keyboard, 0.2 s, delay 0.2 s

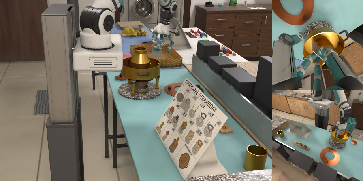R 139 565 1972, -22 98 -2, -97 -22 -10, 47, tips 0 -68 147, 7 -2 146, 8 10 149, -8 10 149, -7 -2 146. Base. Camera 847, 1 39 92, 100 -2 0

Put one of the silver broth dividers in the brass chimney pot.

> f4 w1 x14
